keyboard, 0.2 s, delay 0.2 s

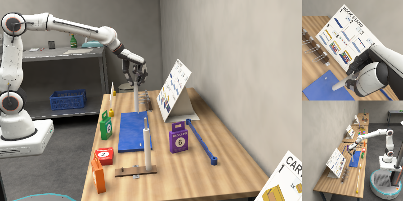R -108 401 1570, 0 100 -1, 93 0 38, 11, tips 22 51 176, 33 82 177, 8 84 178, -14 61 79, -31 60 72. Base. Camera 616, -2 31 95, 100 5 0

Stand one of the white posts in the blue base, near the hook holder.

> f6 w16 q1 x11
